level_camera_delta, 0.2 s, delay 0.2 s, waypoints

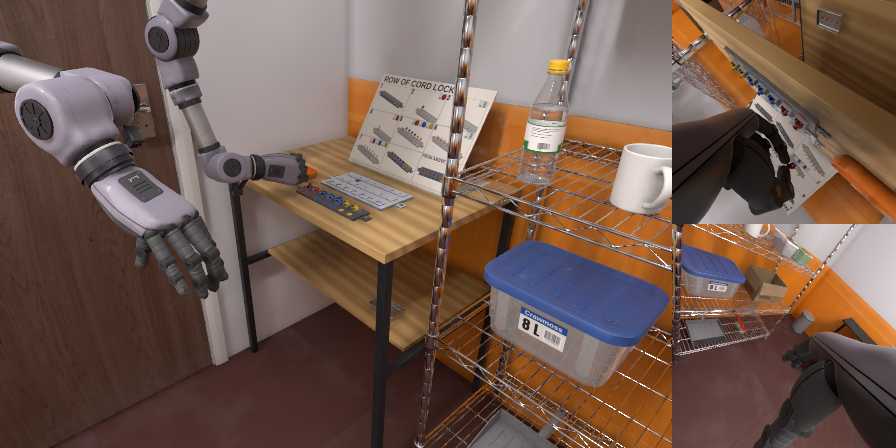R -207 303 473, 0 100 0, 94 0 -35, 96, tips 15 -12 123, 26 105 124, 5 106 125, -16 106 122, -40 102 103. L -107 400 1138, 35 3 94, -90 -27 34, 0, tips 15 -37 109, 21 -53 110, 5 -44 68, -12 -41 60, -27 -39 54. Base. Camera 1273, 0 45 89, 100 1 0

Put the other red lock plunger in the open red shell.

R500500500501500499500t500500500i500500500r500500500 L520501487473521489500t501496498i500504498m500500501r500501500l500500500 B500500500
